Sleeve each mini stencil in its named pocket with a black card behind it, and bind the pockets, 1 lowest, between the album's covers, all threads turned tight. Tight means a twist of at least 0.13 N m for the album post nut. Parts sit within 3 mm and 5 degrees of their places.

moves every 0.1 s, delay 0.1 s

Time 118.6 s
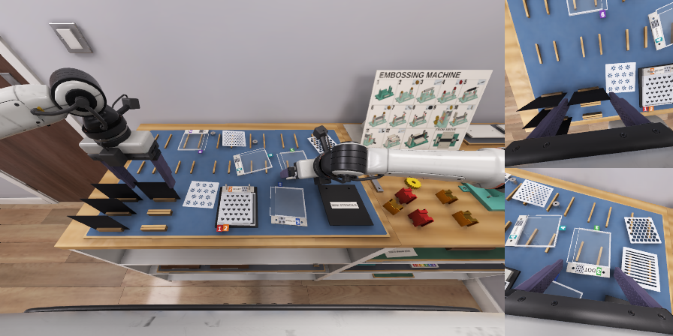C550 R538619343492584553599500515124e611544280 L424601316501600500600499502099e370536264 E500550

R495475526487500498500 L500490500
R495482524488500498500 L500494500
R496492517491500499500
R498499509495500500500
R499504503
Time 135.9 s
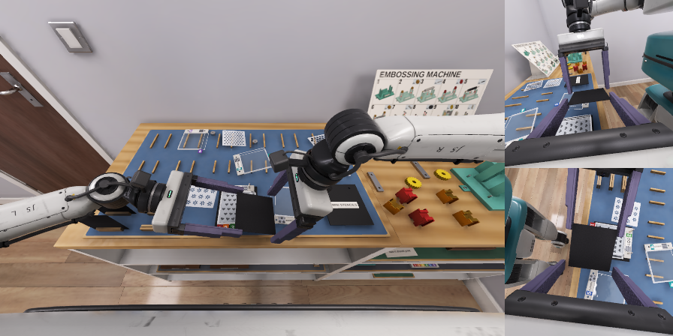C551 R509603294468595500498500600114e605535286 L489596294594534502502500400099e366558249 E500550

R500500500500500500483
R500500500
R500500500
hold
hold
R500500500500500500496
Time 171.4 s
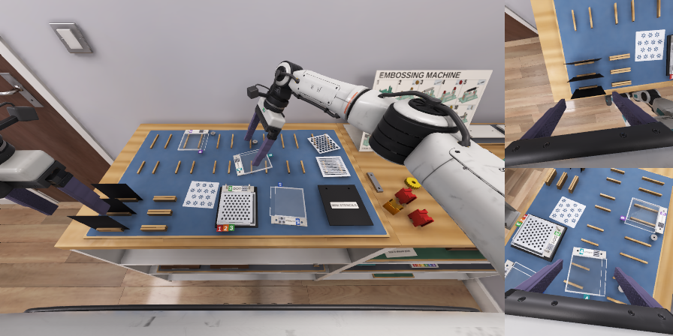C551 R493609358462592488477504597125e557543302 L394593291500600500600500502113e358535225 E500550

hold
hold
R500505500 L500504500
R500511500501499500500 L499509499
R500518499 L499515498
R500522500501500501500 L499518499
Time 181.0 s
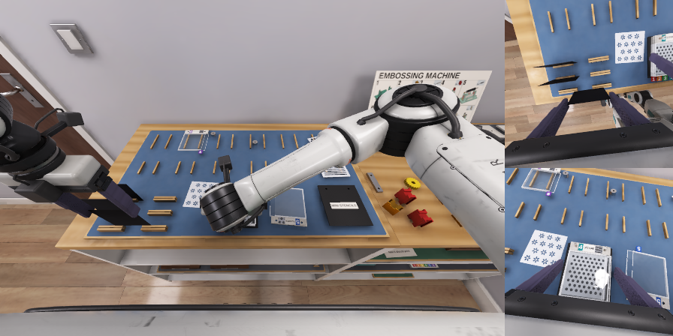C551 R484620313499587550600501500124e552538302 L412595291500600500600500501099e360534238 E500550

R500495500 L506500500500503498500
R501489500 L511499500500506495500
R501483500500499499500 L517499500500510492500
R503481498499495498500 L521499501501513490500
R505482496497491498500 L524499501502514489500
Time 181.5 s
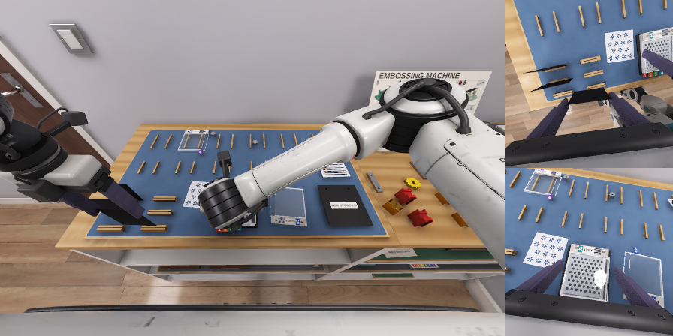C551 R484616312499587550600501501124e553535302 L416595291505600500600495494099e360534238 E500550

R508486495496488497490 L525499501502513489500
R510491494495485496500 L525500500503513489500
R511494493495483496500 L524500500504514489500
R511494493496483497500 L524500500504514489500
R511494493496483497500 L524500501504513489500
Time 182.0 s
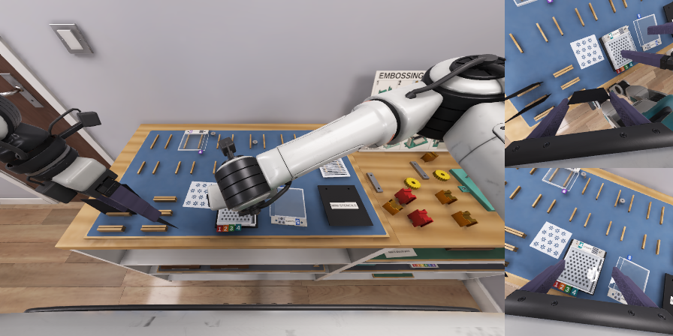C551 R489608310493590543596495526114e564529302 L431595292528596500590474465099e360535238 E500550

R510494493496483497500 L524500501505513489500
R510495493496483497500 L524501501506512489500
R511494492496483498500e523490492 L524501501506512489500
R511494492496482498500 L525501500506512489500
R511494493497482498500 L524501500507512489500
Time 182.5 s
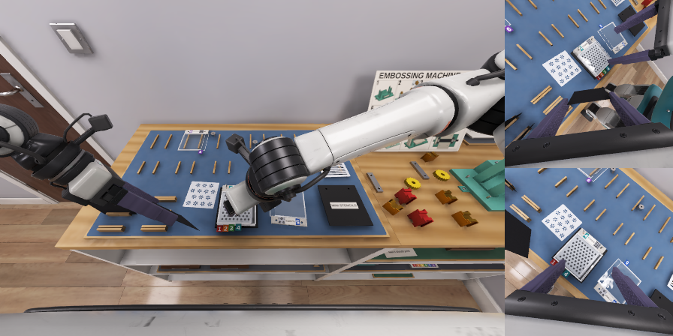C550 R495604306485593532582494556114e577524299 L444595292547588500572462442099e360536238 E500550

R510494493497483499500 L524502501508512489500
R511494493497483499500 L524502501508511488500
R511494493498482499500 L523501501509511488500e500498504
R511494492498482500500 L523501500509511489500
R511494492498482501500 L523501501510510489500
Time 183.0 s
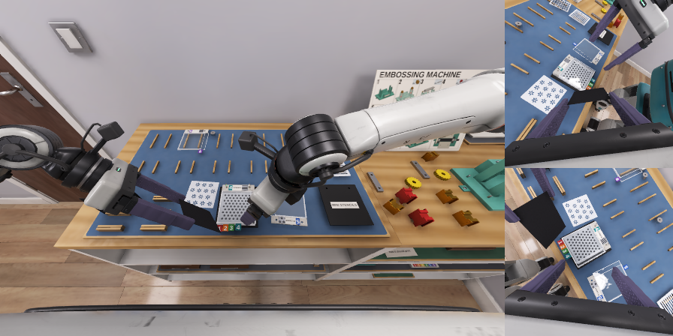C551 R501601302478595521558496581114e589522294 L457596293565576500548460422099e360538240 E500550

R511494493498482501500 L524502500510509489500
R510493493498482501500 L524500501510509489500
R510493492499482501500 L523500501511509489500
R511494493499482502500 L522501501512508489500
R511494493499482502500 L522501500512508489500
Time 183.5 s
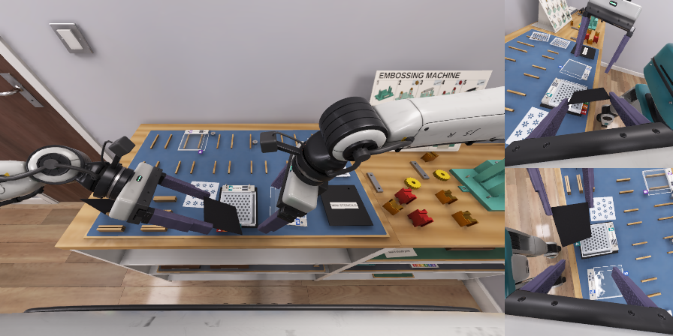C551 R507597297471595509527499596114e601524287 L471596293579561500524469408099e362541245 E500550

R509496494500484502500 L523500500512508489500
R506500495500487502500 L523500501512507489500
R503503496500492501500 L522500501512506489500
R501504498500496500500 L521500501512505490500
R500504499 L517500501510504492500e506512509
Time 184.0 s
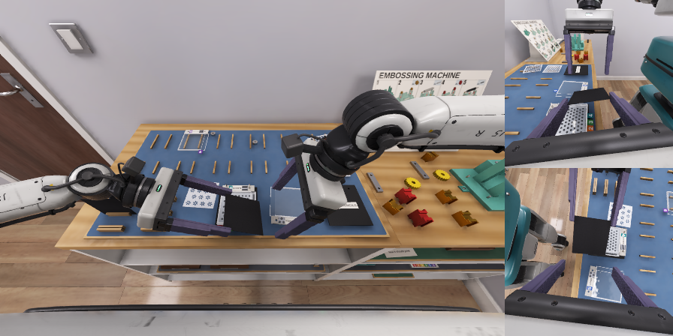C551 R511596294466594500501500600114e608527282 L483597294590543501506488401099e364548250 E500550

L511500500507503494500
L506500500504502497500
R499500500 L503500500
L501500500500500499500
hold
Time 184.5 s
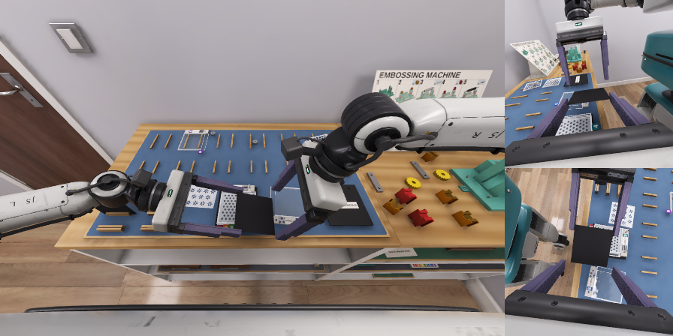C550 R511597294466594500500500600114e608527282 L489597294594535501501500400099e366552253 E500550

hold
L500500500
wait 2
R499503500
R499505500e499499501
R497509500e496499503
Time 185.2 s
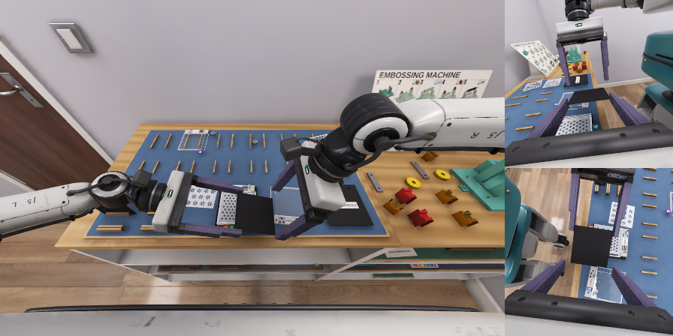C550 R511597294466594500500500600114e608527283 L489597294594534501501499400099e366553253 E500550

R496511500500499499500e493503506
R496511500e493504506
R497510500
R498507499
R499503500
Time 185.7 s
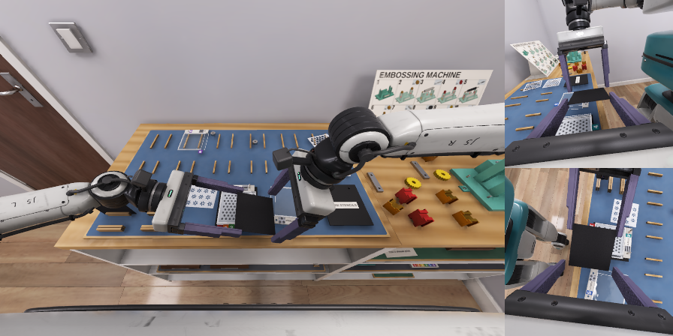C551 R509603294467594499499500600114e605528285 L489596294594534501501499400099e366553253 E500550

hold
hold
R500500500499500500483
hold
hold
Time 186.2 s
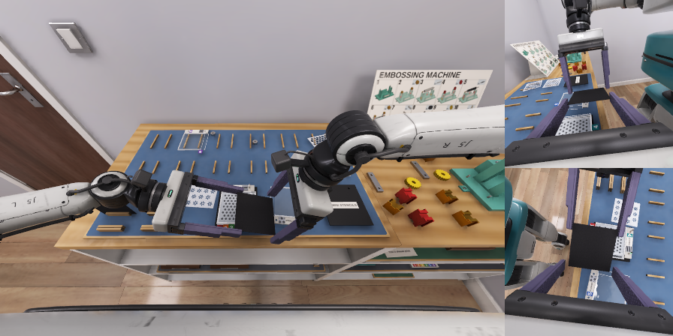C550 R509604294467594499499501600114e605529285 L489596294594534501501499400099e366553253 E500550

hold
hold
R500501500500500500496
hold
hold
R500500500
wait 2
L500500500501500500513
hold
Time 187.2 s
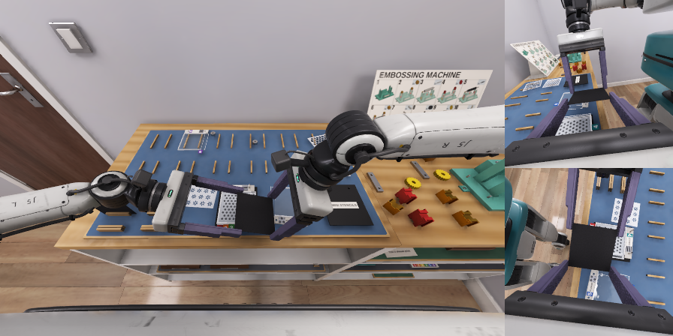C551 R509604294467594499499501600099e605529285 L489597294594534501501499400099e366553253 E500550

hold
hold
hold
hold
R501501502500500498500 L498499500
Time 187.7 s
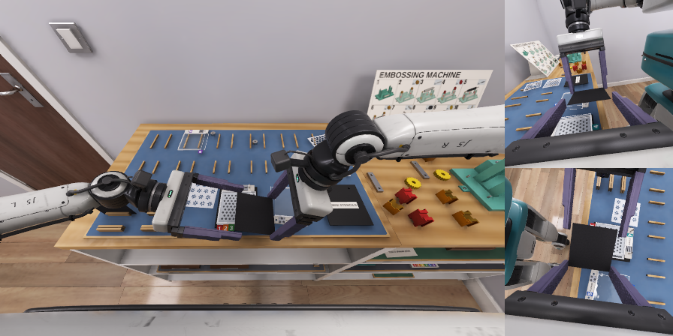C551 R509604294467594499499501600099e605529285 L489597294594534501501500400112e366553253 E500550

R504502505501500496500 L493497500
R508504510501500493500 L486496500500500501500
R513506515500500489500 L480495500500501503500
R516509519500500486500 L477497501500501506508
R517510521500500484500 L477502501500500510500
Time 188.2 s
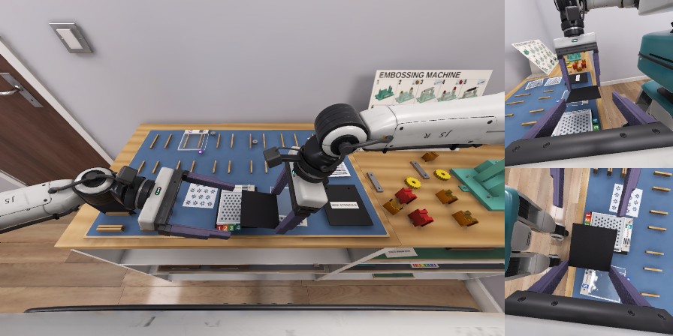C550 R513606300480598499499501600099e601527288 L482595294593537500500500400112e364550249 E500550

R516512520500500485500 L479506501501500514500
R515516517500500487500 L479508502501501517500
R512520513501500491500 L480509502500501518500
R506521508501500495500 L481508502501501517500
R502517504500500497500 L483507501501500514500
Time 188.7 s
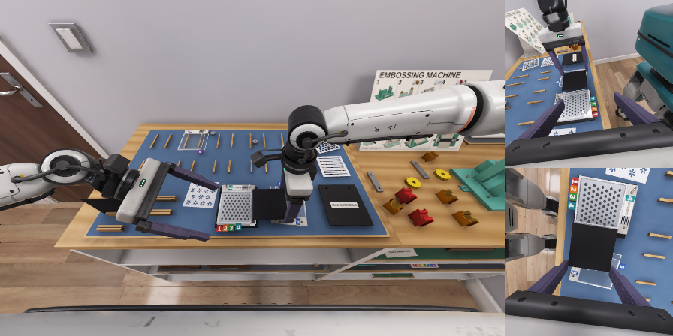C551 R520615308503600499499501600099e590527294 L470598295578562500499501400120e362543246 E500550

R501510501500500499500 L488505501500500510500
R500504500 L493503500500500506500
hold
hold
L500500500
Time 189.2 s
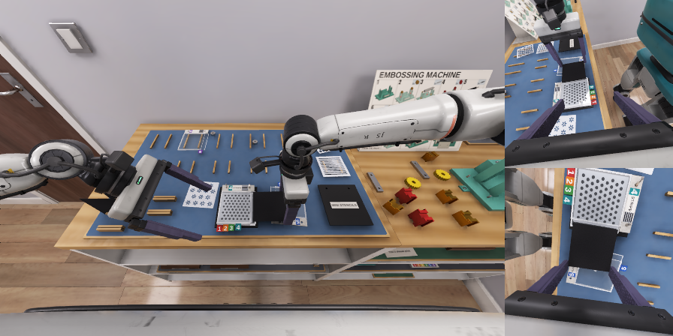C551 R521619309504600499499501600099e588529295 L466600295569572501499502400120e362541246 E500550

hold
R500500500 L498501500500501502500
R499501500 L495502500500501505500
R497502500 L491503501500500508500
R495503500 L485505502501500512500
R492502500501499499500 L480507502501501516500
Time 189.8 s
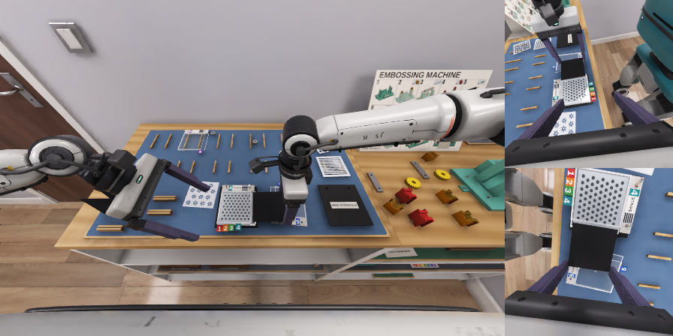C551 R520619309504600499499501600099e588530296 L463601295564577500498501400120e362541248 E500550

R489502500 L478507502500501518500e504492513
R486502500500500500500 L478507502500501518500e506491516
R484502500 L478507502501501518500
R484501499 L477506502501501518500
R483501499 L477505502500501518500
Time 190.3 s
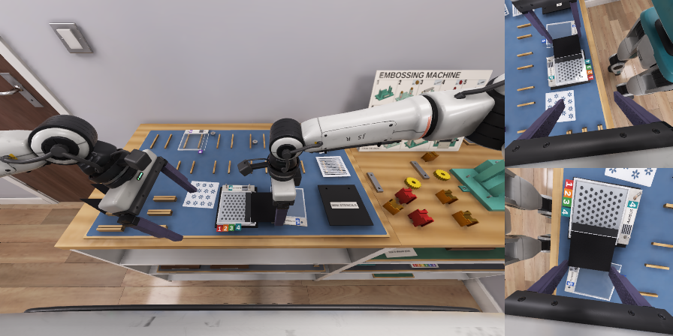C550 R515620309505600500499500600099e581531298 L453604296539592500496501400120e365537254 E500550

R483501500 L477506501500501518500
R484501500500501500500e485498504 L478505502500501517500
R486500500 L482504502500501514500
R490500500 L487502501501501510500
R495501500 L493501500500500506500
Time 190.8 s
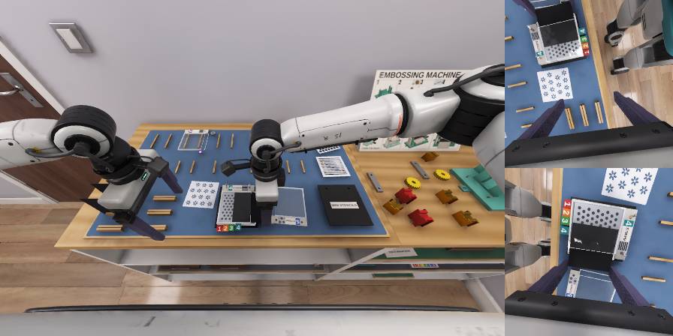C551 R505621309505600500500500600099e573531301 L440607297506600500494500400120e369535263 E500550

L498500500500500503500
L500500500
R500500500
hold
R500500500500500500511
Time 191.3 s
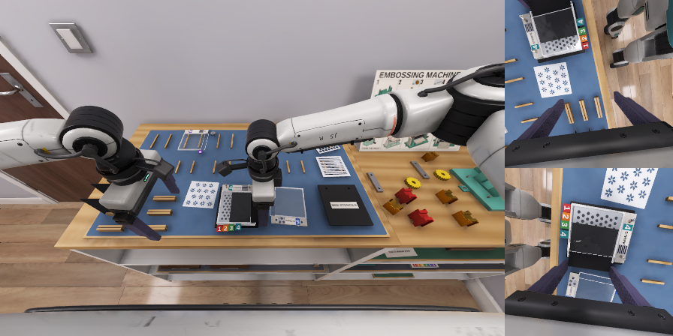C550 R503621309505600500500500600099e571531301 L438608297500600500494500400120e370535264 E500550

hold
hold
hold
R500499500
R500496500
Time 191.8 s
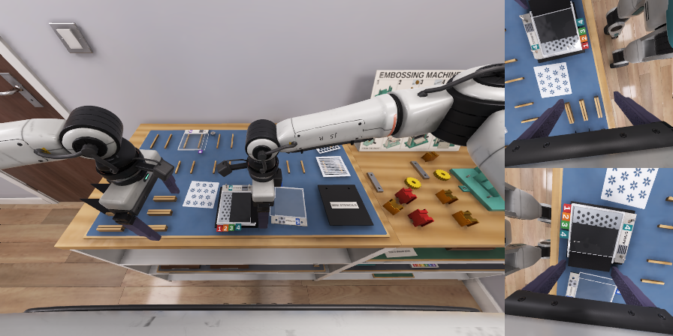C551 R503621309505600500500500600110e572531301 L438608297500600500494500400120e370535264 E500550

R502490501
R504483502
R511481506 L502501504500500500492
R522484513500499500500 L506502510
R532490518499499500504 L512502519
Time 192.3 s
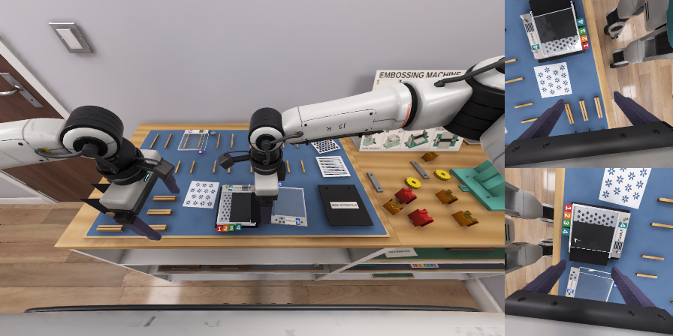C550 R506614310505600500500500600110e575527300 L438608298500600500494500400120e371535265 E500550

R539495522500499501500 L518503529
R543497525 L522504537e524498529
R545498525500499500500 L524504540
R543498524500499500500 L521506535
R541499522 L516509526
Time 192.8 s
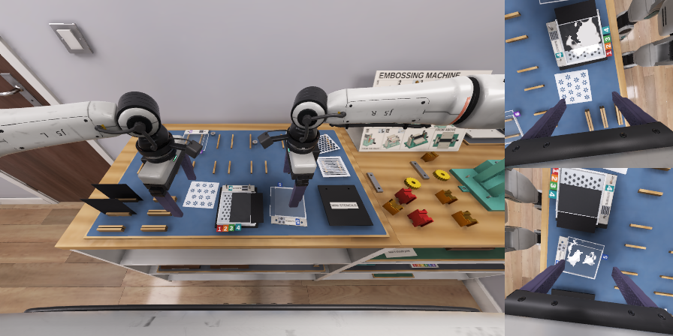C551 R527611322503600500498500600114e592527293 L448610314500600499494499400112e382535279 E500550

R534498518500500500500 L510509517
R524499513 L504508508
R513499508 L501505502
R505500503 L500502500
hold
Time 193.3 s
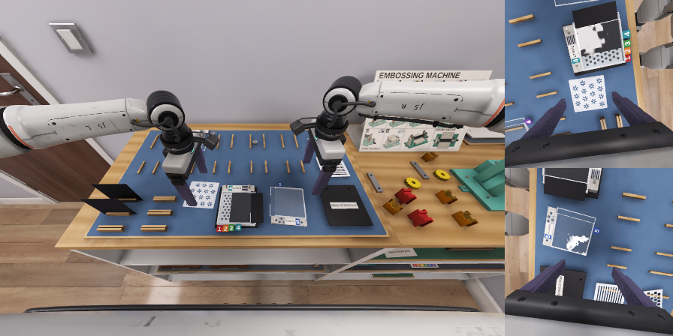C551 R543611331503600499497501600114e601528288 L453614322500600500494500400112e388537284 E500550

R500500500 L499501500
hold
hold
hold
R506500503500499501500 L500504500500500500495
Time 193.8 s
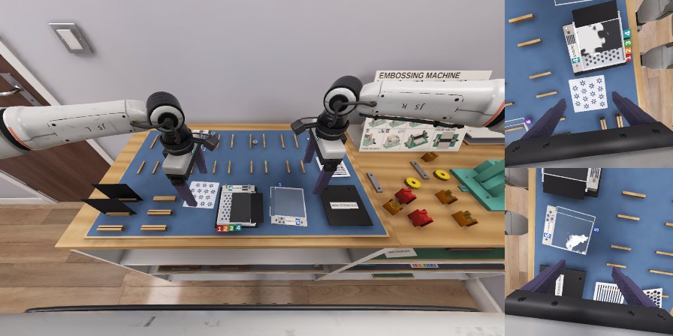C551 R543610331503600500497500600114e601528288 L452614322500600500494500400112e388538284 E500550

R513499507 L500510500
R523499513 L500516500
R531499518 L500520500
R537498521e510498491 L500518501
R539498521500499501500 L500514500500500500495
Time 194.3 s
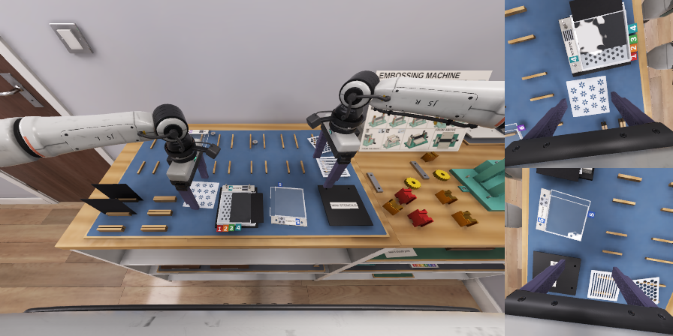C550 R555610338502600500496501600114e604529286 L452622322500600500494500400107e389541285 E500550

R539498522 L500508500
R538498522 L500505500500499500500
R537499521501499500500 L500503498500497500500
R535500519 L500502495500495500500
R528504515 L501502489500495500500
